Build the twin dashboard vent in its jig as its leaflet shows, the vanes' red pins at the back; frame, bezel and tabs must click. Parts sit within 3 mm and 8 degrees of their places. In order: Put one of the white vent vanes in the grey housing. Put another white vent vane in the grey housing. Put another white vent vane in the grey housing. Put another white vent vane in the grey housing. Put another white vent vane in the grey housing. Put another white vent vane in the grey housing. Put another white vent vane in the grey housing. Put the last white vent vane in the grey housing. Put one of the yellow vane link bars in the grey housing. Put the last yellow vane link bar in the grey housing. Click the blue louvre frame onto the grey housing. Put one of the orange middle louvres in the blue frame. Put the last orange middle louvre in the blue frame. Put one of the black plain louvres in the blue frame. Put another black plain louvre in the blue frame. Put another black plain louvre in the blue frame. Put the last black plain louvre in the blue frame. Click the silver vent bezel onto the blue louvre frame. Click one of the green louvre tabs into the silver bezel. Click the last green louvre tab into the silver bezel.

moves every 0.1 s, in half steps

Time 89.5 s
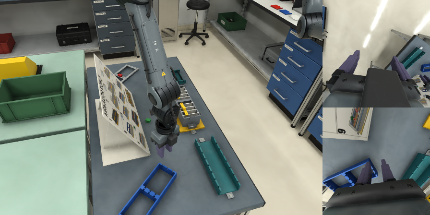C542 R506678382500600500573500568030e486539407 L649621400500600500417500444094e657594485

R466514402500478500500
R464514401500478500500
R465512403500480500500e540536473
R466510410499482501500
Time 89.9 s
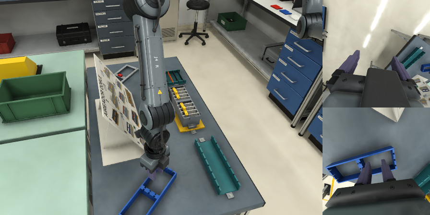C542 R498681361501600501561499579030e493546402 L649621400500600500417500444094e657594485

R472508420499484501500
R478510445499488501500
R486512467499492501500
R494510484
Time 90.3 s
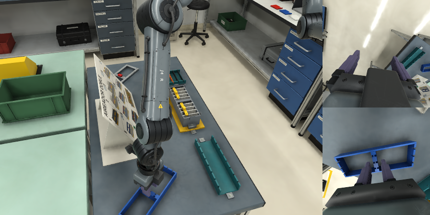C542 R495683350500600500555500584030e501554398 L649621400500600500417500444094e657594485

R498504494
R499500499
hold
hold
hold
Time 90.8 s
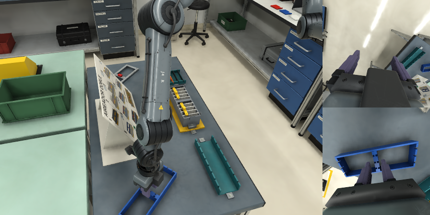C542 R494683350500600500555500584030e502555398 L649621400500600500417500444094e657594485

R500512500
R499522501
R500528503
R499526501
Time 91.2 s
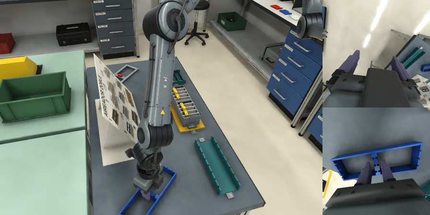C542 R494688350500600500555500584030e505559398 L649621400500600500417500444094e657594485

R500520500
R500514500500498500500
R500510500
R500506500
